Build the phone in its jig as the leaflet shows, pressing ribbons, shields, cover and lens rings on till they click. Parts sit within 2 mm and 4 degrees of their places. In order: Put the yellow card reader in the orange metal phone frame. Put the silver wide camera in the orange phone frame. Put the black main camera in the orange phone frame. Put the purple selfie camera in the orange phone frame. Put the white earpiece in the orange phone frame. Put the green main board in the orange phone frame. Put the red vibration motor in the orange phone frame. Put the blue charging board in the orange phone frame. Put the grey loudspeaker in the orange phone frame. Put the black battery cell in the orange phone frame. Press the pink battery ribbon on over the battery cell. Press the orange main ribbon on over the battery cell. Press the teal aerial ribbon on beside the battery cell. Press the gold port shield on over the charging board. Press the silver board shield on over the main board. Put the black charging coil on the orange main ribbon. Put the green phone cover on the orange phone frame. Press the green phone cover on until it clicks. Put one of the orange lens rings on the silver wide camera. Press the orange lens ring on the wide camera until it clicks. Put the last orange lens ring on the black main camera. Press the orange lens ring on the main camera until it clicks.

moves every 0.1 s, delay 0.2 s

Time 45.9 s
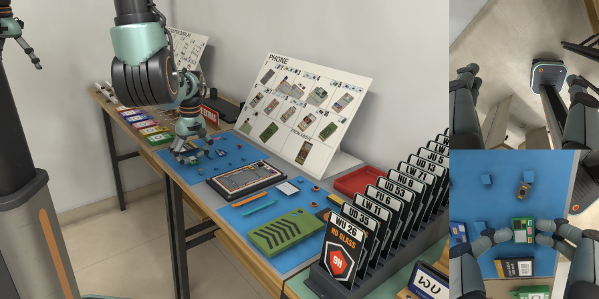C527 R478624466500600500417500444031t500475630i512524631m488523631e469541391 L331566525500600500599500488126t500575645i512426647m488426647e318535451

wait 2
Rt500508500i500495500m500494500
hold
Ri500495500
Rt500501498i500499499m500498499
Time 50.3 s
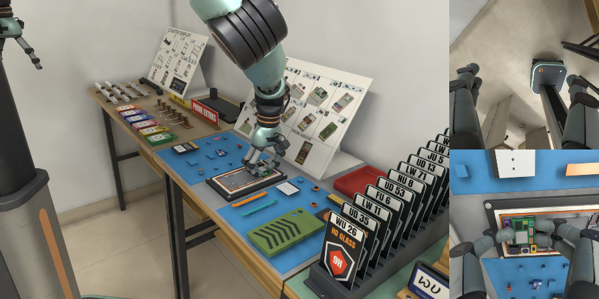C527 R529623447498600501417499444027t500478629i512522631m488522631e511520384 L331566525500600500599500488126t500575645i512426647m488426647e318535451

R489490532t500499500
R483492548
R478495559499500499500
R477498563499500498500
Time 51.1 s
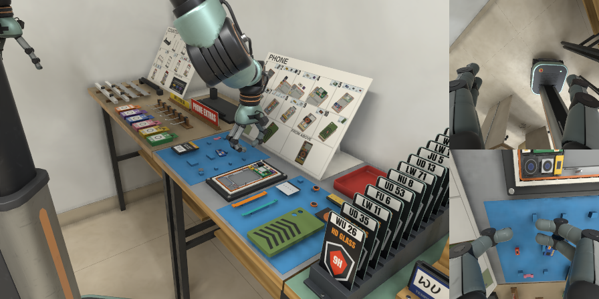C527 R518619481499600500417499444030t500476629i512523631m488523631e496535411 L331566525500600500599500488126t500575645i512426647m488426647e318535451

R495502513
R498502506
R499502502
hold
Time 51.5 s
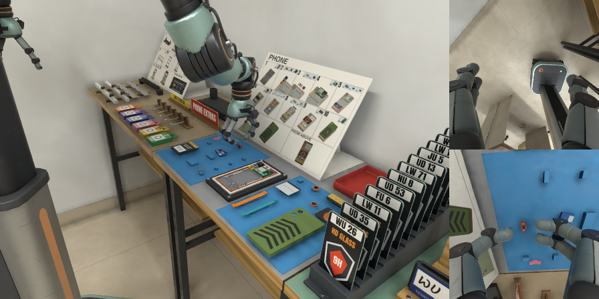C527 R514620491500600500417500445030t500476629i512523631m488523631e492536419 L331566525500600500599500488126t500575645i512426647m488426647e318535451

hold
hold
R500501498t500505500i500495500m500494499
R499504499
R499505499i500495500
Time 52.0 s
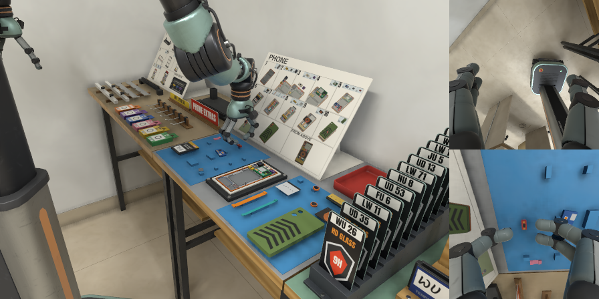C527 R514621491500600500417500445028t500477629i512522631m488522631e492536419 L331566525500600500599500488126t500575645i512426647m488426647e318535451

R499504499t500503500i500495500m500495500
R500503499i500496500m500496500
R500503499t500502500i500497500
R500503500t500501500i500499500m500500501
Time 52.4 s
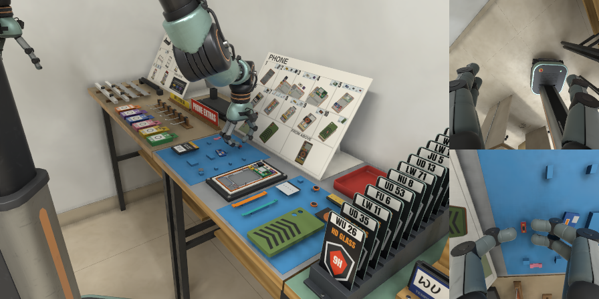C527 R514623491500600500417500445017t500482629i512516631m488516630e491536420 L331566525500600500599500488126t500575645i512426647m488426647e318535451

R499502499t500501499i500498499m500498499
Rt500502500i500499500m500499500
Rm500498499
R500499499m500500501
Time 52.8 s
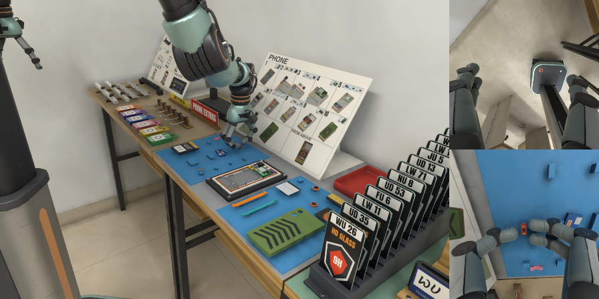C527 R514624491500600500417500445014t500483629i512514630m488514630e491536421 L331566525500600500599500488126t500575645i512426647m488426647e318535451

hold
Rt500504500i500496500m500496500
Rt500505500i500495500m500495500
Ri500495500m500495500
Rt500504500i500495500m500495500
Rt500504500i500495500m500495500
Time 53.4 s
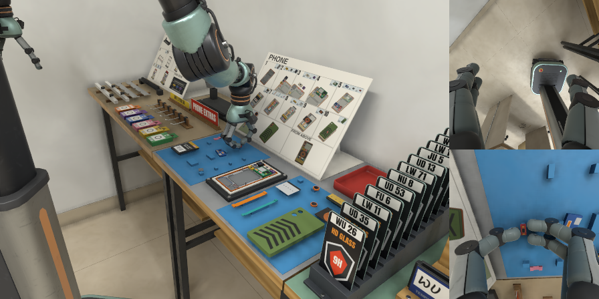C527 R514624491500600500417500445005t500488629i512510631m488510631e491536421 L331566525500600500599500488126t500575645i512426647m488426647e318535451

Rt500499500i500499500m500499500
Rt500501498i500498498m500498498
hold
Rt500504498i500497499m500497499
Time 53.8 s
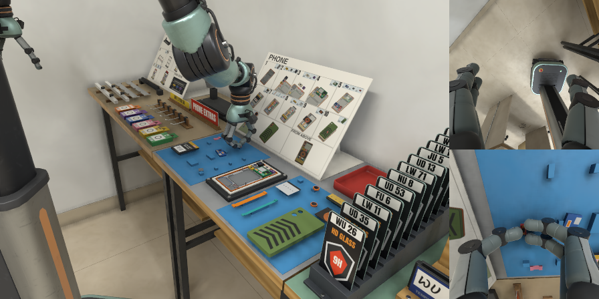C527 R514624491500600500417500445002t500489630i512508631m488508632e491536421 L331566525500600500599500488126t500575645i512426647m488426647e318535451

R500497500i500498499
R499493498
R499488489i500497498m500497498
R498485477
